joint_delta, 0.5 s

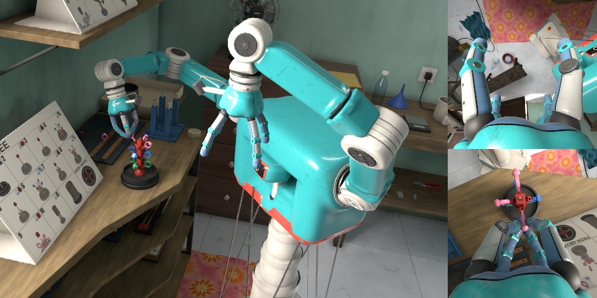R joints 79 90 -65 93 126 -95 43, 418 -393 983, -17 37 -91, 93 -25 -27, 2, tips 0 -6 123, 9 0 123, 0 9 124, -6 0 124. L joints 140 56 -92 70 -47 115 -41, 413 204 1260, 0 0 -100, 0 -100 0, 126, tips 0 73 123, 73 0 123, 0 -73 123, -73 0 123. Torso joints 352. Base. Camera 864 817 1679, -49 -72 -49, -85 51 10

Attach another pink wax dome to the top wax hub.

R492500499509497512501498t500506497i493501496m500490495r509500495
